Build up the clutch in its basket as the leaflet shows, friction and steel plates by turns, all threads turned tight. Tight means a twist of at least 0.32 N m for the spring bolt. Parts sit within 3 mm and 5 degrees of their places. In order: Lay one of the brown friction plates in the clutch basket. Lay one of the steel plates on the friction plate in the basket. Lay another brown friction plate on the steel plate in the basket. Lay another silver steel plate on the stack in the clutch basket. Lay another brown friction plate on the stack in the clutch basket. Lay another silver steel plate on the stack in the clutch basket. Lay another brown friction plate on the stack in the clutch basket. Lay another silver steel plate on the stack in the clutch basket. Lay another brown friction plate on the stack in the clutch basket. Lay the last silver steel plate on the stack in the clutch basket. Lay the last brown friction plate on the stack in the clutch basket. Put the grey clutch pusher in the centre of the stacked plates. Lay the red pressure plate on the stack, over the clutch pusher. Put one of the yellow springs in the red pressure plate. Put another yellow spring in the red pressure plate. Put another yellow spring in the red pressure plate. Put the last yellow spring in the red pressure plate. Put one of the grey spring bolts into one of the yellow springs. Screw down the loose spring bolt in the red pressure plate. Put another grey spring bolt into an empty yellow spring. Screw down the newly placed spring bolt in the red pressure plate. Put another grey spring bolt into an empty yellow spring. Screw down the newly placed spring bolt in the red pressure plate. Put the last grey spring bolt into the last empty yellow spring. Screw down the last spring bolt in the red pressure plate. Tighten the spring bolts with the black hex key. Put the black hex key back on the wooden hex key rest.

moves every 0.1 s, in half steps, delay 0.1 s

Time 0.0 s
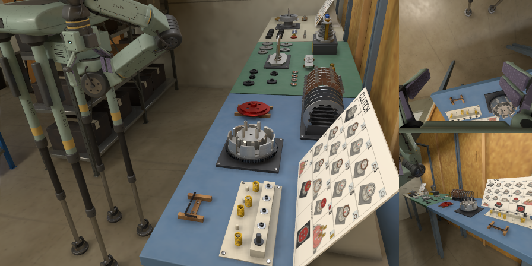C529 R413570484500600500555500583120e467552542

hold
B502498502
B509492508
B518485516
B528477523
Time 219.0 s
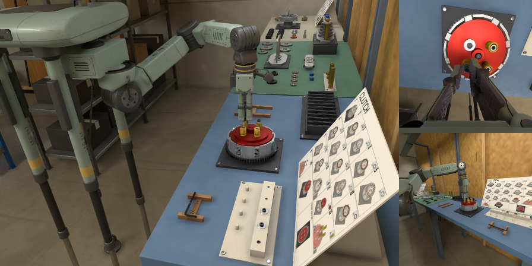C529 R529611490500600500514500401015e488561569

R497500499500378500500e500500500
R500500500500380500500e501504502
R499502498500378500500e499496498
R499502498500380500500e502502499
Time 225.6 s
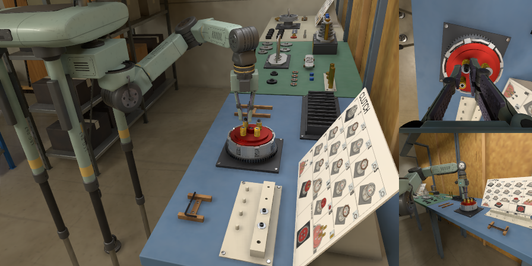C529 R529612490500600500600500506015e485556568

hold
R500500500
R500500500500510500491
R500500500500550500500e514526504
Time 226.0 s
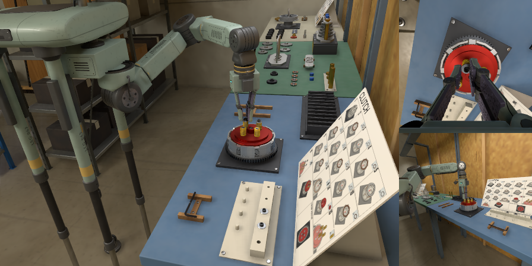C529 R529612490500600500599500511015e485557569

R501500502500594500500
R501500502500616500500
R501500502502622499500
R501500502500622500500
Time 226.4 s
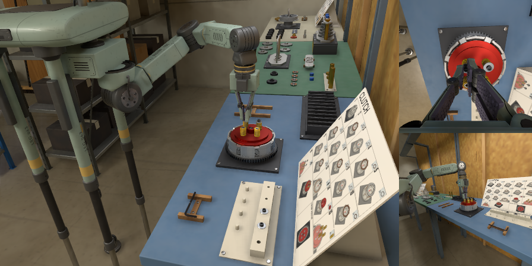C529 R529612490500600500578500438005e490565570

R501500502500622500500
R501502502500620500500e507520500
R501502502500622500500e504512500
R503502501500622500500e498496501
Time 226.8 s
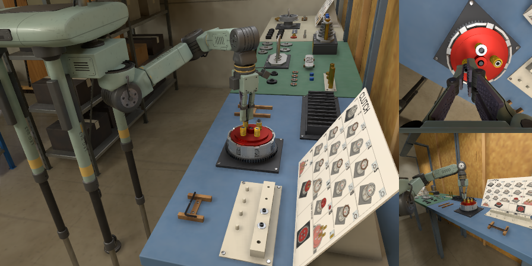C529 R529612490500600500513500401005e492571570

R503502501500624500500
R503502501500620500500e498498501
R502502499500622500500e500502500
R502502499500620500500e497492499
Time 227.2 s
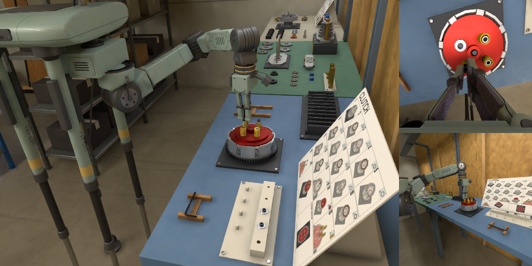C529 R530612490500600500431500428005e492571569

R502502499500620500500e502502499
R502500499500620500500e502502499
R502500499500622500500e502502499
R499500498500620500500e499494498
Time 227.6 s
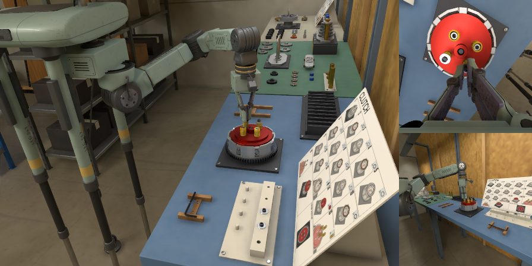C529 R530612489500600500400500507005e492571569

R499500498500622500500e499494498
R499502498500622500500
R499502498500622500500e502502499
R500500500500622500500e498498501
